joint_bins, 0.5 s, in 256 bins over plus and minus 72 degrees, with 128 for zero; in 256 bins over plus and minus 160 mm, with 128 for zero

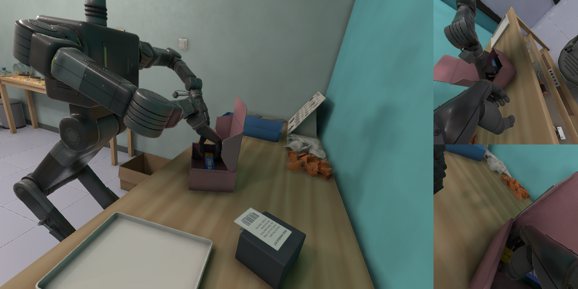R joints 71 6 -98 98 31 -78 84, 418 108 45, 0 -1 -100, 96 29 0, 30, tips 14 24 124, 21 69 125, 4 69 125, -13 68 121, -28 66 110. L joints 49 91 -73 134 75 -30 -36, 323 276 103, 33 10 -94, -28 96 0, 29, tips 15 -25 124, 21 -69 125, 4 -69 125, -13 -70 121, -27 -72 109. Torso joints 300. Base. Camera 581 -699 423, -15 92 -37, 97 21 12

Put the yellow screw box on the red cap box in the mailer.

128 128 128 128 128 128 128 42 129 121 130 129 131 129 128 129 128 128 129 128 128 128 128 128 128 128 128 128 128 128 78 128 128 128 128 128 128 128 128 128 128 128 128 128 128 128 128 128 128 128
